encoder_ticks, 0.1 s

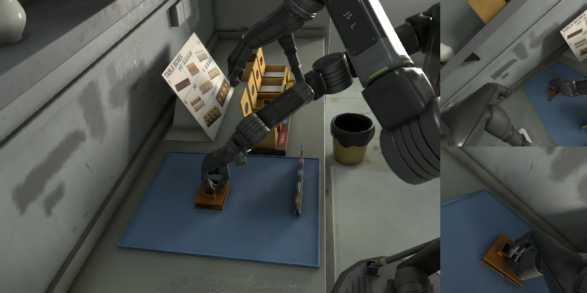R joints 70 -15 -87 36 36 -56 64, 616 125 45, 5 0 -100, 100 4 5, 1, tips 15 38 124, 24 54 125, 7 53 125, -10 40 63, -21 39 56. L joints 110 58 -62 104 84 -104 43, 433 292 472, 0 0 -100, -100 0 0, 96, tips 15 12 123, 21 -106 124, 4 -106 125, -13 -107 122, -28 -104 102. Torso joints 354. Base. Camera 332 990 793, 24 -80 -56, -97 -23 -9
2848,1876,1062,2455,2454,1406,2775,1,15,38,124,24,54,125,7,53,125,-10,40,63,-21,39,56,3294,2705,1339,3232,2999,862,2539,96,15,12,123,21,-106,124,4,-106,125,-13,-107,122,-28,-104,102,354,0,0,2048

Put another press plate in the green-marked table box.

2855,1881,1066,2468,2456,1394,2775,0,16,49,120,23,49,123,6,47,122,-10,40,61,-20,39,55,3294,2705,1339,3232,2999,862,2539,96,15,12,123,21,-106,124,4,-106,125,-13,-107,122,-28,-104,102,354,0,0,2048
